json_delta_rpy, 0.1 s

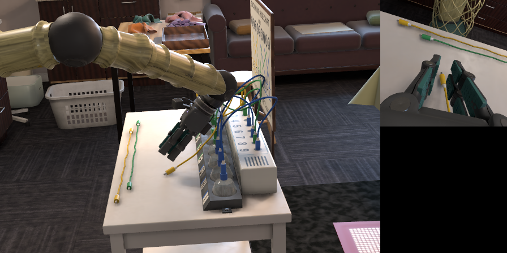R 755 -284 881, -62 21 -75, 32 95 0, 23. Base. Camera 302 -1841 1515, 30 90 -33, 94 -33 -6

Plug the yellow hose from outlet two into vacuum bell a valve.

{"arm": {"position": {"x": 0.0, "y": 2.1, "z": -4.6}, "rotation": {"roll": 0.0, "pitch": 0.8, "yaw": 3.4}}}
